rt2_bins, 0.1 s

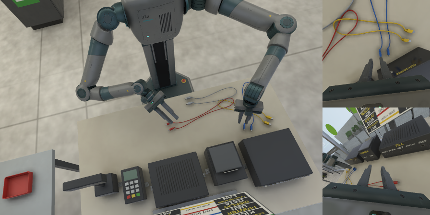R 577 -42 999, 73 52 -44, 15 -76 -64, 36. L 665 338 933, 21 -1 -98, 40 91 8, 26. Base. Camera 952 -88 2010, -42 0 -91, 22 97 -10

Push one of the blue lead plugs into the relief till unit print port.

0 128 128 128 128 128 128 184 128 133 126 128 128 128 204 128 128 128
